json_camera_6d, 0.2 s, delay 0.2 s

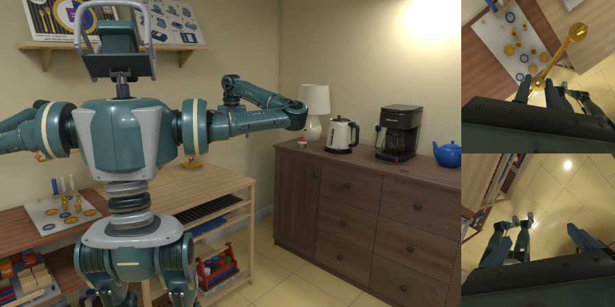R 5 -74 1257, 1 96 28, 100 -2 4, 110. L -720 -1 1325, 5 85 52, 99 1 -11, 27. Base. Camera 696, -2 -96 -28
{"right": {"position": [0.005, -0.074, 1.257], "rotation": [-0.041, -0.284, 0.958, 0.999, -0.023, 0.035], "gripper": 0.110}, "left": {"position": [-0.720, -0.001, 1.325], "rotation": [0.099, -0.523, 0.846, 0.994, 0.011, -0.110], "gripper": 0.027}, "base": [0.000, 0.000, 0.000]}

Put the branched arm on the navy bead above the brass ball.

{"right": {"position": [0.006, -0.074, 1.257], "rotation": [-0.041, -0.284, 0.958, 0.999, -0.023, 0.036], "gripper": 0.110}, "left": {"position": [-0.720, -0.001, 1.325], "rotation": [0.098, -0.524, 0.846, 0.994, 0.011, -0.108], "gripper": 0.015}, "base": [0.010, -0.008, -0.009]}
